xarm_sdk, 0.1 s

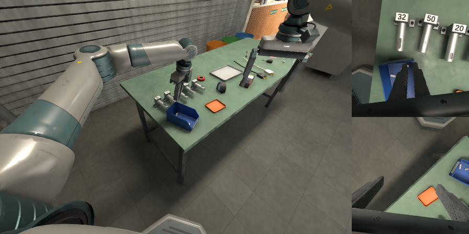R 657 -191 277, 0 0 -100, 0 100 0, 128. L 707 164 114, 2 16 -99, 95 -31 -3, 13. Camera 135 20 567, 67 18 -72, 25 -97 0
right.set_servo_cartesian([657.1, -191.3, 276.8, -179.9, -0.2, 180.0])
right.set_gripper_position(850)
left.set_servo_cartesian([707.3, 164.1, 114.5, -178.3, -9.3, 71.9])
left.set_gripper_position(86)

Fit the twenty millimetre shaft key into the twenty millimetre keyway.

right.set_servo_cartesian([656.9, -191.7, 276.6, -179.9, -0.1, 180.0])
left.set_servo_cartesian([657.3, 130.4, 115.3, -178.4, -16.0, 87.5])
